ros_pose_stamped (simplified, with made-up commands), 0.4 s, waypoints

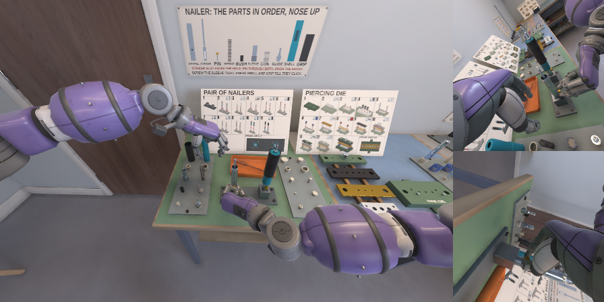R 473 41 858, 93 13 -34, -14 99 0, 0, tips 15 36 124, 16 57 125, 7 44 63, -10 42 56. L 521 127 959, 2 -5 -100, -40 92 -5, 48, tips 15 -15 124, 24 -78 126, 7 -78 125, -10 -40 66. Base. Head 10 42. Camera 176 14 1296, 73 13 -67, 17 -99 0
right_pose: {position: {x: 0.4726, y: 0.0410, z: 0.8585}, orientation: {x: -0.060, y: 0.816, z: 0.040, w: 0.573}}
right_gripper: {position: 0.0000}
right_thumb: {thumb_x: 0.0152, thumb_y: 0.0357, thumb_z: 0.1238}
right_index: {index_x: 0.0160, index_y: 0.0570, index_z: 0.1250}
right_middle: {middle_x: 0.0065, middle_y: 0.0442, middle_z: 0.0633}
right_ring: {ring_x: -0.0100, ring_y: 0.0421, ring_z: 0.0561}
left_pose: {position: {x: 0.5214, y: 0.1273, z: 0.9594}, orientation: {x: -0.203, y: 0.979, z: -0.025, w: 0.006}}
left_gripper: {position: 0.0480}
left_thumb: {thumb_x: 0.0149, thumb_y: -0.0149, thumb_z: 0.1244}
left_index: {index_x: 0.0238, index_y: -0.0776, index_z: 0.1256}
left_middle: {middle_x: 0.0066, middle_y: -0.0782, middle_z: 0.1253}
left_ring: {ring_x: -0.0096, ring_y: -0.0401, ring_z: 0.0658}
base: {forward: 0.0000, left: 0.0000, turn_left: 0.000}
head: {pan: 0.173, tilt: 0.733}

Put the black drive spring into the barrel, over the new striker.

right_pose: {position: {x: 0.4734, y: 0.0411, z: 0.8586}, orientation: {x: -0.060, y: 0.816, z: 0.040, w: 0.573}}
right_thumb: {thumb_x: 0.0160, thumb_y: 0.0482, thumb_z: 0.1191}
right_index: {index_x: 0.0179, index_y: 0.0446, index_z: 0.1203}
right_middle: {middle_x: 0.0064, middle_y: 0.0442, middle_z: 0.0631}
right_ring: {ring_x: -0.0100, ring_y: 0.0422, ring_z: 0.0560}
left_pose: {position: {x: 0.5372, y: 0.1700, z: 0.8865}, orientation: {x: -0.203, y: 0.979, z: -0.024, w: 0.007}}
left_gripper: {position: 0.0293}
left_thumb: {thumb_x: 0.0149, thumb_y: -0.0230, thumb_z: 0.1245}
left_index: {index_x: 0.0238, index_y: -0.0674, index_z: 0.1256}
left_middle: {middle_x: 0.0063, middle_y: -0.0680, middle_z: 0.1253}
left_ring: {ring_x: -0.0096, ring_y: -0.0401, ring_z: 0.0659}
base: {forward: -0.0001, left: 0.0000, turn_left: 0.000}
